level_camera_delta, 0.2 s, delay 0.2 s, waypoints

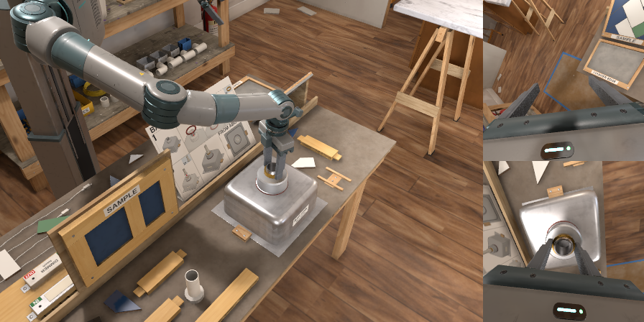R 107 985 974, -1 100 0, 49 0 -87, 56. L -87 827 1800, 49 82 30, -3 36 -93, 128. Base. Camera 1979, 0 70 72, 100 0 0

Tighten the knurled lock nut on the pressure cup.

R499499501500568500490 L500500500499500501500 B500500500
